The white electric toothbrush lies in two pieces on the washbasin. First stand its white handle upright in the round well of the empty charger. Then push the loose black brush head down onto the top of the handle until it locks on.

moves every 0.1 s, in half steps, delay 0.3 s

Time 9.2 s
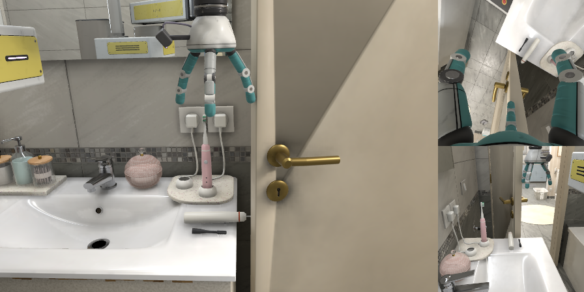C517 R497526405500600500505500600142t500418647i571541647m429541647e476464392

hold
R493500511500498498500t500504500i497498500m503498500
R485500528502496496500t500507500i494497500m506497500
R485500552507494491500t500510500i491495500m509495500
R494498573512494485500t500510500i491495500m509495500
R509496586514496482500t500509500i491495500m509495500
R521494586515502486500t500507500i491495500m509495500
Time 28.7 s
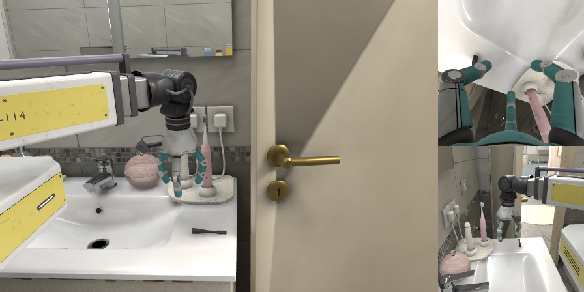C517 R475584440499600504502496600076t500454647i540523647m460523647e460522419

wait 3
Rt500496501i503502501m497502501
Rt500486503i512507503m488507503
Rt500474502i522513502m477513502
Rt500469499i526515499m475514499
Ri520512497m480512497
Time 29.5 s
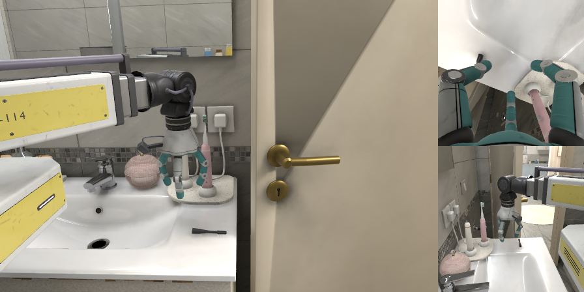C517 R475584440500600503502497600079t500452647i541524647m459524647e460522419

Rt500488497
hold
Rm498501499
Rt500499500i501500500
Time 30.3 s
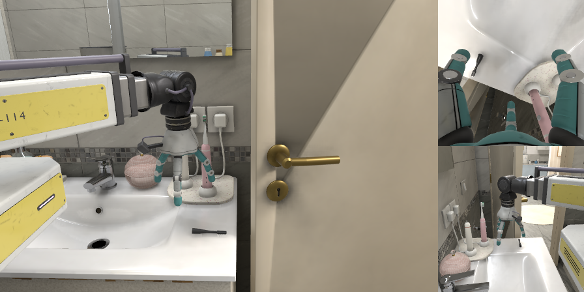C517 R475584440500600503502497600142t500418646i571541646m429541647e460522419

R553500432498502514500t500508500i491495500m509495500
R551498434497504512500t500506500i490494500m509495500
R539498450497504510500t500504500i490494500m510495500
R521498472t500504500i490494500m510495500
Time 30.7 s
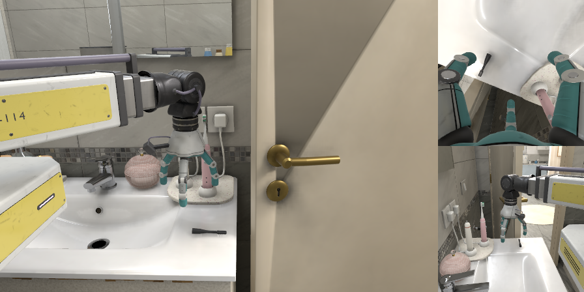C517 R481584432494600502504498600126t500431647i562536647m437536647e469522412

Rt500505500i490494500m510494500
Rt500507500i490494500m509494500
R500500500t500508500i490494500m510494500
Rt500508500i490494497m510494499
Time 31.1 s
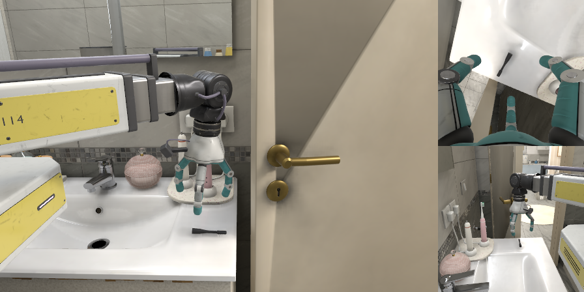C517 R488583423488599501506500600104t500437647i551529647m449530647e476522407

Rt500508500i490494493m510494495
Rt500508500i490494490m510494491
Rt500508499i490495488m510494488
R500502500t500509497i491495492m509495490
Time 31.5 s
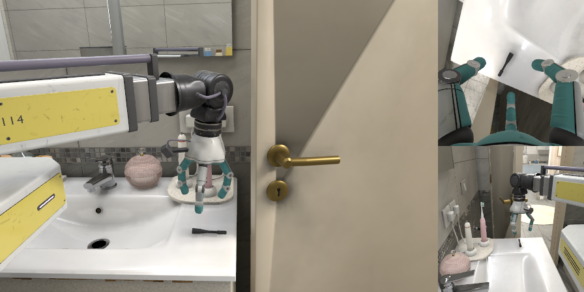C517 R488583423488599501506500600080t500446647i539522645m460523646e476522407

R500512500t500510493i495497496m509495494e500512500
R500528500t500511490i497498499m503498498e500528498
R500544500t500511488i497498499m503498499e500540498
R500554500t500510492m502499499e498546498
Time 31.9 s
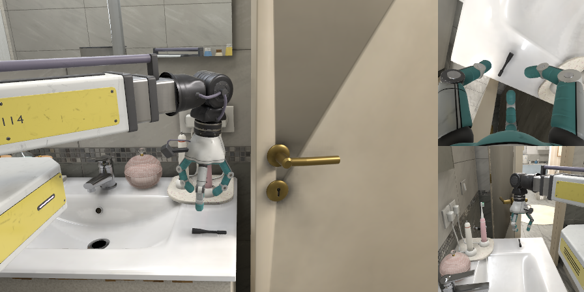C517 R488584423488599500506500600054t500457645i527516633m472516634e476523407

R500558500t500507497e498546498
R500556500t500501503i492496496m508495496e498546498
R500550500t500495502i499500500m501500500e500544498
R500534500t500498499m500500501e502534500
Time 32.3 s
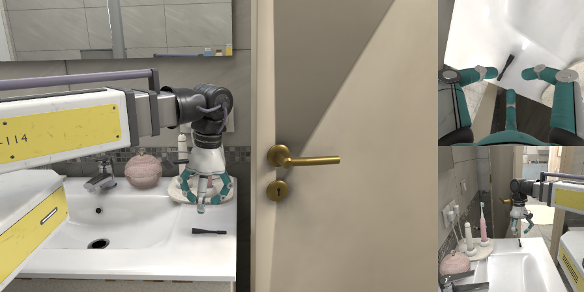C517 R488593423488599500506500600040t500470633i523514632m476514633e476533407

Rt500504497
hold
hold
hold
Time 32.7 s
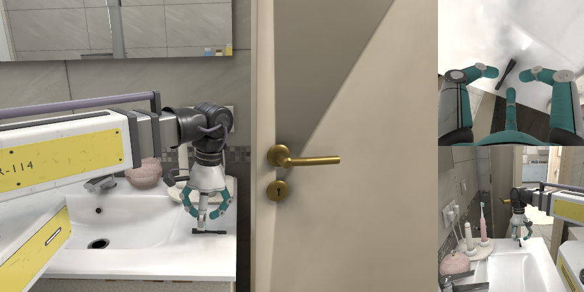C517 R488601423488599500506500600038t500469634i521513632m479512632e476540407

hold
R500504498
R500516498e500516498
R500530500e500530500
R500536500e500536500
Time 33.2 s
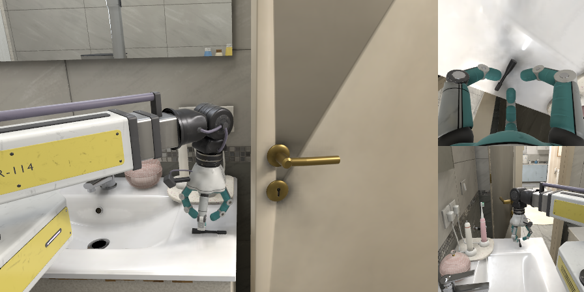C517 R488601423488599500506500600035t500474632i522513632m478513633e476540407

R500530500e500530500
R500516500e500516500
hold
Rm498501502
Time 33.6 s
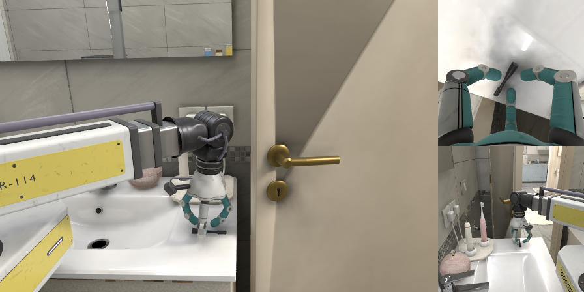C517 R488607423488599500506500600035t500474632i522513632m478513633e476546407

Rm498501503
Rm497501503
Rt500502501i499499501m499501503
Rt500505500i496497500m502499502
hold
Rt500504500i496497500m502499502
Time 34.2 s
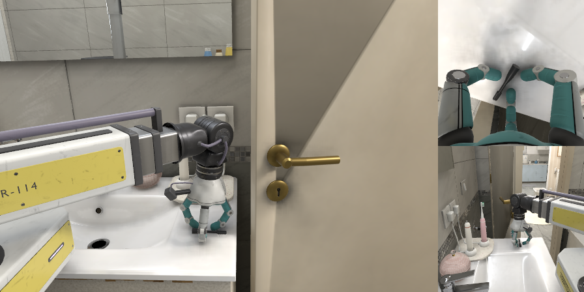C517 R488608423489599501506500600034t500474632i522513632m479512631e476547407

Rt500503500i496498500m502499502
Rt500503500i496498500m502499502
Rt500503500i496498500m502498502
Rt500503500i496498500m502498502
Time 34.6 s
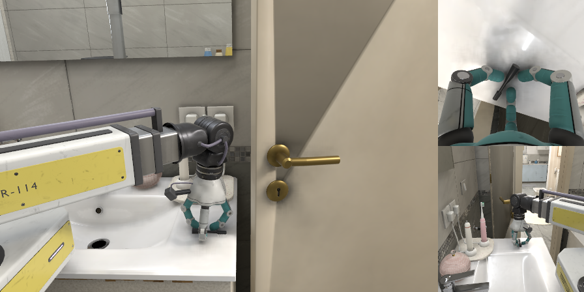C517 R488608423489599501506500600025t500480632i518510633m482511631e476547407

Rt500504500i496498500m502498502
Rt500504500i496497500m503498502
Rt500504500i496497500
Rt500498500i495497499m503499501
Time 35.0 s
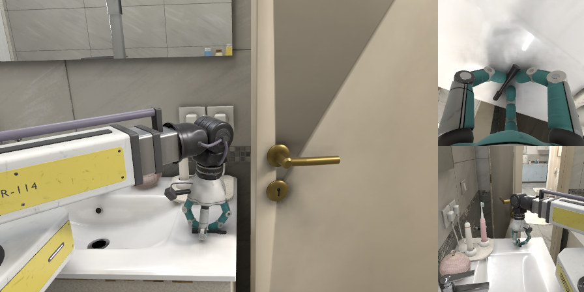C517 R488608423488599501506500600017t500483632i513508633m485509631e476547407

Ri495497499m503498501
Ri495496499m503498501
Ri500499499m503498501
Rm503498501
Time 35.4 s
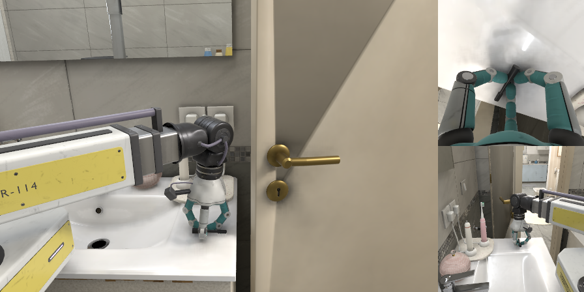C517 R488608423488599501506500600011t500483632i510507633m489506631e476547407

Rm503498501
Rm503498501
Rm504498501
Rt500502499i498499499m501500499
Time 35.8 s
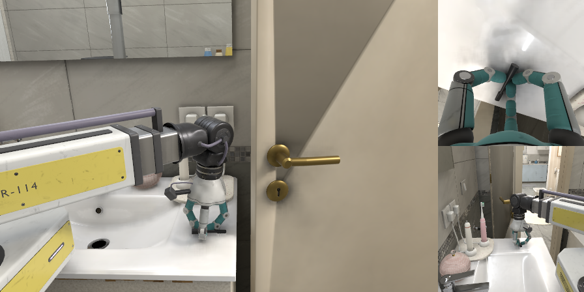C517 R488608423488599501506500600009t500482632i510506632m493504632e476547407

Rt500504498i495497497m502499497
Rm502499497
Rt500504499m503498498
hold
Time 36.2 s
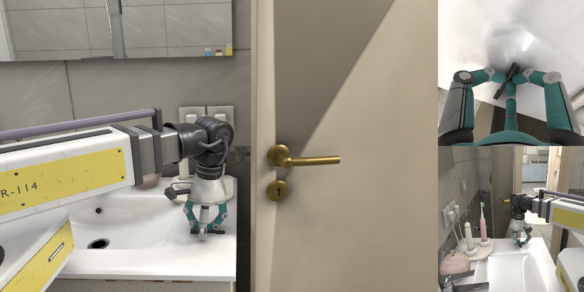C517 R488608423488599500506500600006t500483632i509505632m495503632e476547407

hold
hold
R500498500t500502499i498498499m501499499
R500490500e500490500
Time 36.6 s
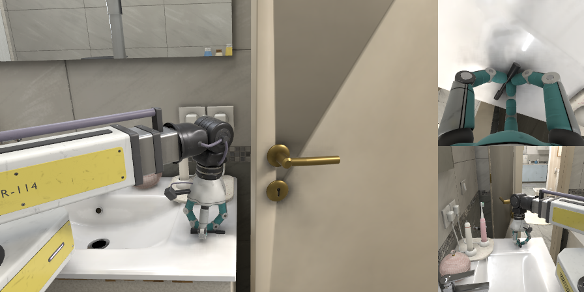C517 R488608423488599500506500600004t500484632i508505632m495503631e476547407

R500478500e500478500
R500472500e500472500
R500476500e500476500
Rt500503499m502499499
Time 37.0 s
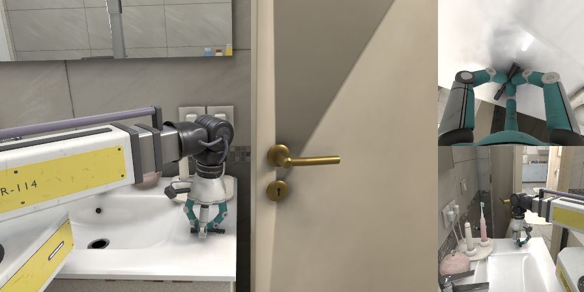C517 R488606423488599500506500600005t500484632i508505632m495503631e476545407

hold
Ri497498498
hold
hold
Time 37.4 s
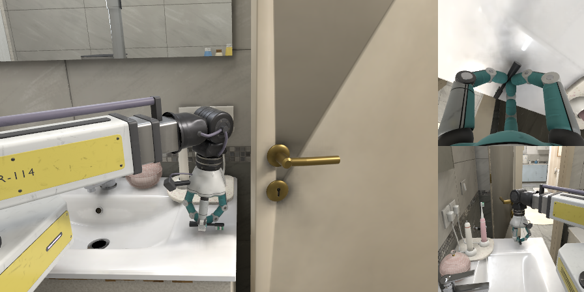C517 R488603423488599500506500600004t500485632i508505632m495504632e476542407

R504502502495500494500t500503498i496497497m504497497
R511502505489500489500t500507496i491494494m508495494
R515500510480502484500t500511493i487492489m513492489
R520496514476502478500t500511492i486491488m514492488
R518492516475502475500t500512492i486491488m514492488
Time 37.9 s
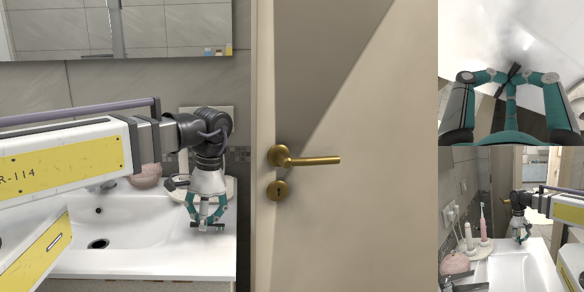C517 R489603423492600497506504600003t500485632i507505632m495503632e475542409

R516488518477502472500
R514486521479502470500
R513482525482500468500
R509478529488500465500
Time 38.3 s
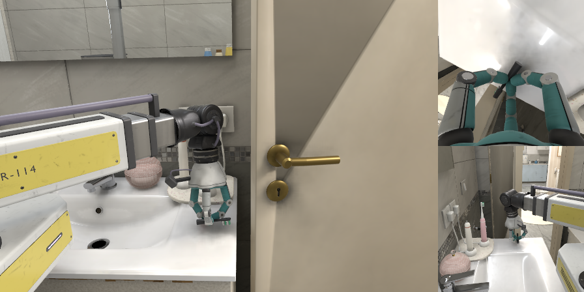C517 R493602426509597479509520598002t500486632i506505632m495503631e471542421

R505476530494502464500
R503474530498500464500
R499472530502500464500
R493468531504498463500
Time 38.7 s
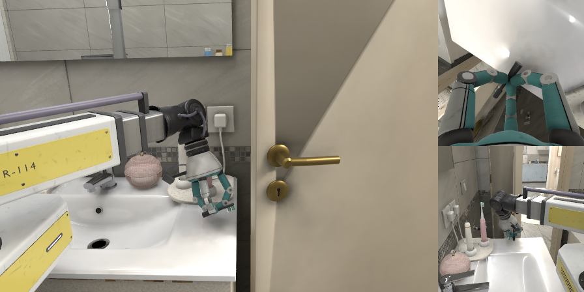C517 R496597432532590470516526595002t500486632i506505632m495503632e462542430

R489464529504496465500
R481462532504492465500
R476460535506490465500
R470456535506488465500
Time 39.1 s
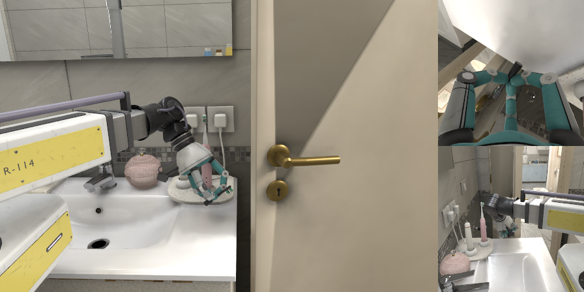C517 R496590438555579472521519596002t500486632i506505632m495503632e450542434

R464454536505486467500
R460452539505484467500
R456450541507484469500
R456448543507484469500t500512492i486491487m515491487
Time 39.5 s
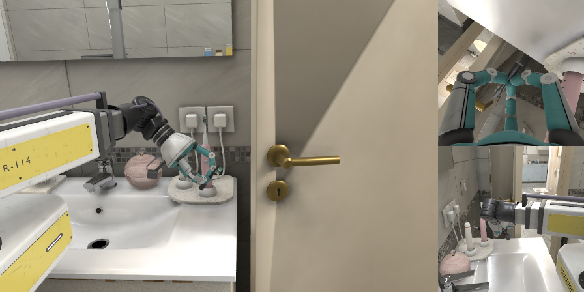C517 R490581446575563481516510598002t500486632i506505632m495503632e435542435

R456446543507482469500t500514490i484490484m517490484
R459444545507480469500t500511493i486491488m514492488
R463442546507480469500t500513491i485490486m516491486
R468442554505480469500t500514489i483489483m517490483
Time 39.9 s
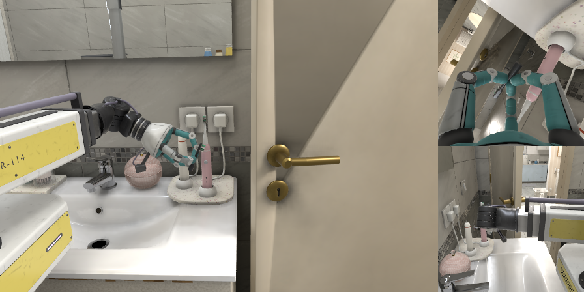C517 R481569456589544493506503600002t500486632i506505632m495503632e421542435

R472442557505480469500t500516488i481488481m519489481
R477442565503478472500t500514490i483489483m517490483
R483444568503476472500t500515489i482489482m518489482
R489450568501478476500t500516488i481488481m519489481
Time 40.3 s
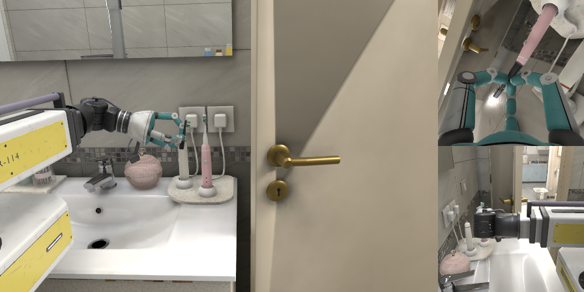C517 R474556467597524509491499600001t500486632i506504632m496503632e412542437

R492458559500482480500
R495468547500486484500t500514490i483489483m517490483
R495478533501488490500t500511493i486491488m514492488
R498488516
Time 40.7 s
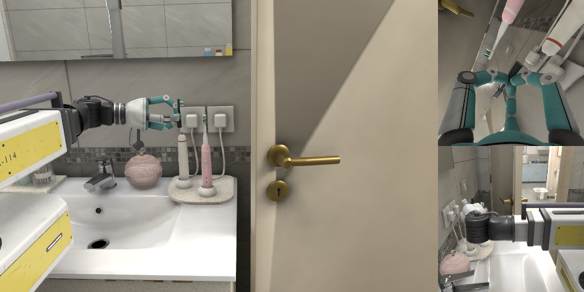C517 R471546481597506524476501597001t500486632i506505632m496503632e410542442

R498494504500498498500t500511492
R500498500m514492487
hold
hold
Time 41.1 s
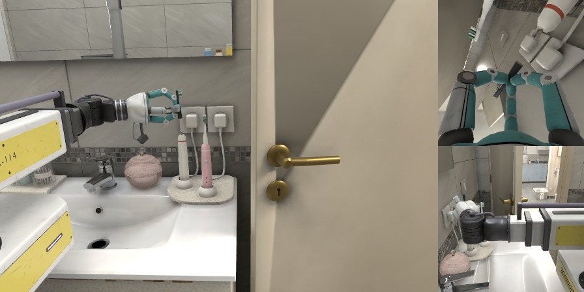C517 R471543486596501529471502596001t500486632i506505632m496503632e410542444

R500510500e500510500
R500524500e500524500
R500538500e500538498
R500538498e500538498
R500526498e500528498
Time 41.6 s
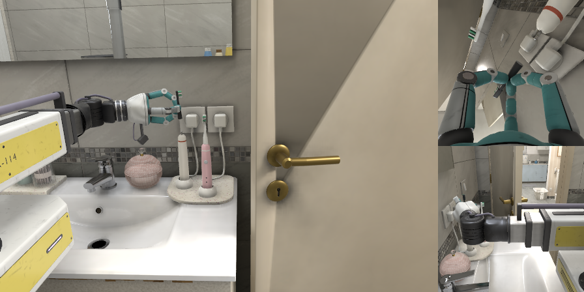C517 R471545486596501529471502596001t500486632i506505632m496503632e410544444

R500510500
hold
hold
hold
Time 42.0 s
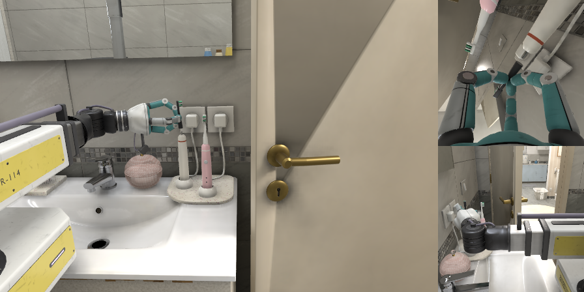C517 R471551486596501529471502596001t500486632i506505632m496503632e410550444

R502502500498500500500
R504504500494500501500
R504508500494500503500
R504510500496500504500
R502512500498500504500
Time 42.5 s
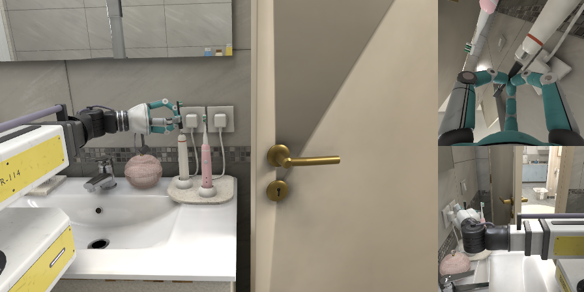C517 R471551486596502529471504596001t500486632i506505632m496503632e410550444

R502512500499500506500
R502512500
R502510500498500504500
R500508500492500503500
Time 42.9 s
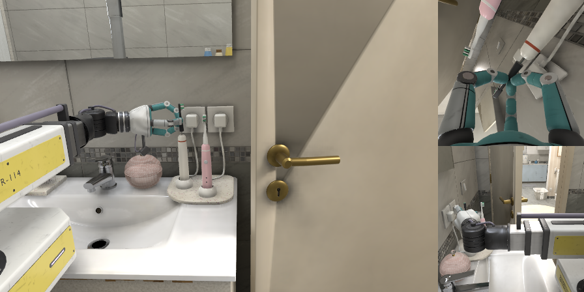C517 R471553486596506529471505596001t500486632i506505632m496503632e410550444

R500506500488498501500
R502506500488498499500
R502506500490500499500
R500508500490500501500t500512491i486490486m515491486
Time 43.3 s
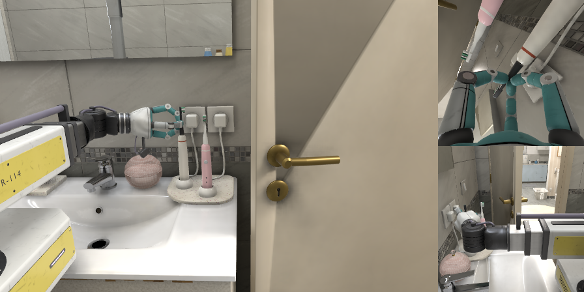C517 R472555486595509529471509595001t500486632i506505632m496503632e411550444

R502510500490498501500t500514490i484490484m517490484
R502512500490498503500t500515489i483489482m519489482
R502512502492500503500t500516488i482488481m520489480
R502510502
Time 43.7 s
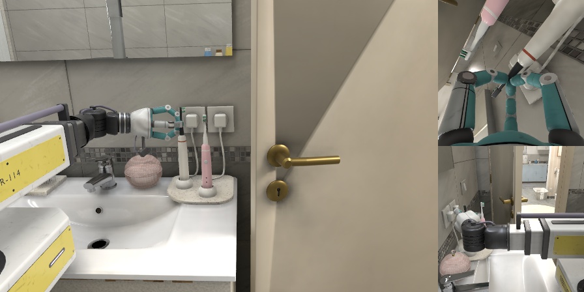C517 R472556486595511529470517594001t500486632i505504632m495502632e411549444

hold
R502504502504500502500
R500500502506500501500
R500496502508500499500
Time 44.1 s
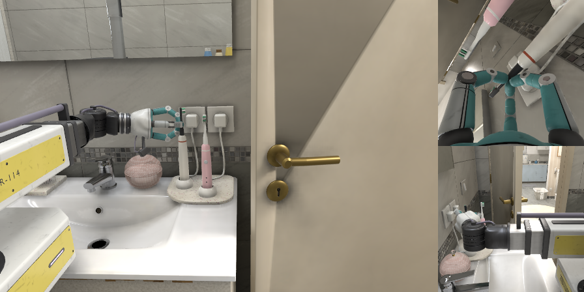C517 R472556486595512528470521593001t500486633i504504632m494502632e411549444

R500492500508502499500
R500490500506502497500
R500490500504500496500t500515489i484489482m518490482
R500492500t500514490i485489484m517491483
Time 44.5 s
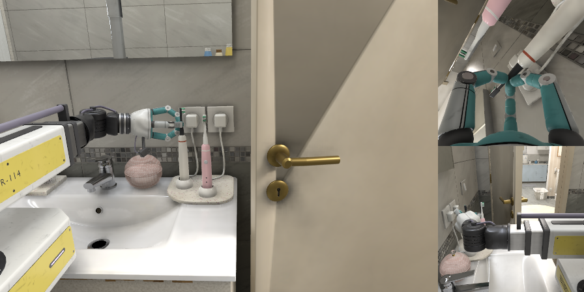C517 R472556486595510528470516594001t500486632i505505632m495502632e411550444

hold
hold
hold
hold
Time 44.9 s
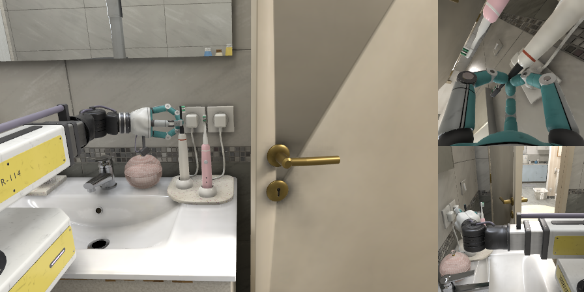C517 R472555486596508529471516594001t500486632i505505632m495502632e411550444

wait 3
R500504498500500502500
R498510498498500504500t500511493i488492488m514493488
Rt500504498i495497497m505497497
R500504500t500499500i499500500m500500501
Ri501500500m499500500
hold
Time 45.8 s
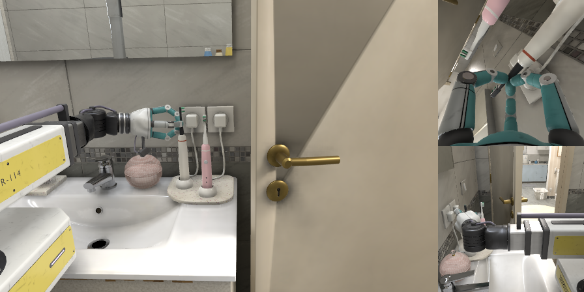C517 R471556486595510529470516594001t500486632i505505632m495502632e410550444

Rt500499500i501500499m500501499
Rt500497499i502501499m498502499
Rt500492500i507504500m493505500
Rt500491500i511505500m489507500
hold
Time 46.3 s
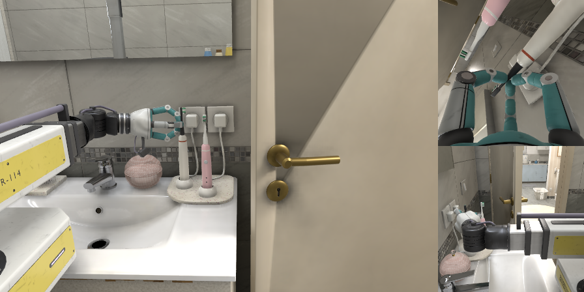C517 R471556486595510528470516594005t500484633i507506633m493503633e411550444

Rt500498500m494504500
Rt500501500
R500500500
R498496500500500498500t500497500i504502500m496503500
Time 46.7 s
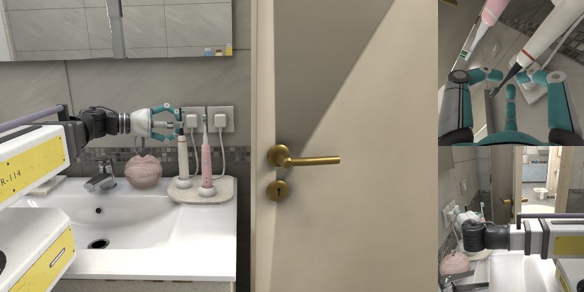C517 R471556486595510528470516594026t500475633i516510633m483509633e411550444

R496492502500500496500t500493500i507504500m493504500
R484494498t500492500i508504500m492505500
R471498493t500496500
R452498485
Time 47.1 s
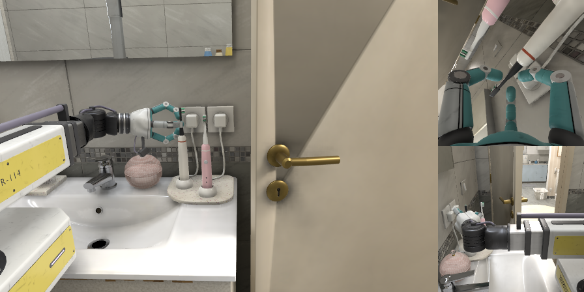C517 R471555486595509528470516594033t500474633i521512633m479512633e410550444

R440500482
R433500479
R436500481
R446500484
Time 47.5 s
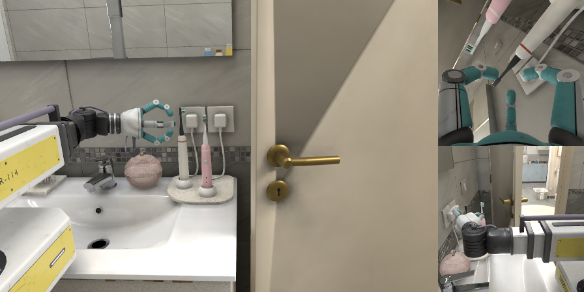C517 R462555484595509529470516594044t500469633i526515633m474515633e403550441

R461500488
R481500494
hold
hold
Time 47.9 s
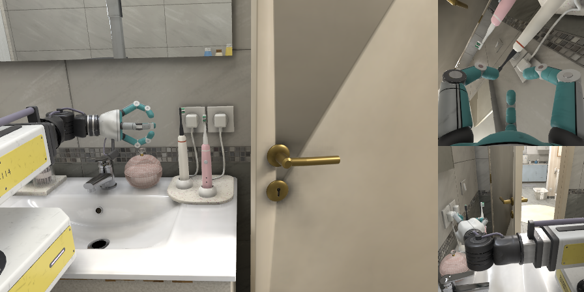C517 R450555480595509528470516594045t500469633i526515633m474515633e394550438

hold
hold
hold
hold
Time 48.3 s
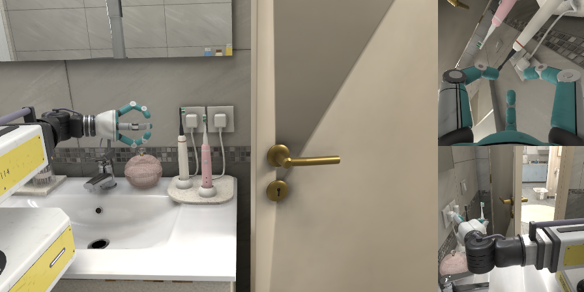C517 R450555480595509528470516594045t500469633i526515633m474515633e393550438

hold
hold
hold
hold
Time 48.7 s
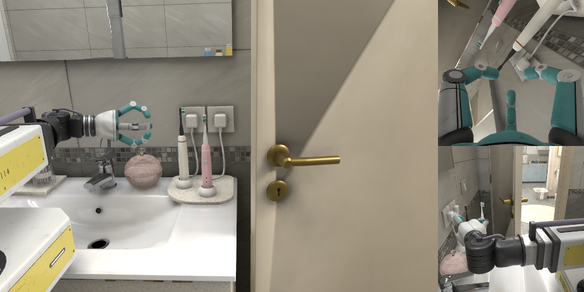C517 R450555480595509528470516594045t500469633i526515633m474515633e393550438

done
